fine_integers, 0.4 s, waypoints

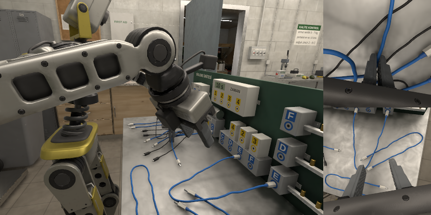R 342 -394 286, 53 25 -81, 42 -91 0, 45. L 424 96 16, -1 -8 -100, -99 16 0, 4. Base. Camera 198 -696 445, 20 94 -29, 98 -20 1
34171,-39434,28586,-28038,-6199,-9027,4534,42439,9633,1570,19902,-23488,826,440,0,0,0

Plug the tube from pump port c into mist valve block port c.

34160,-39418,28603,-28037,-6197,-9028,4534,42445,9636,1916,19912,-23478,824,3032,-7,0,0
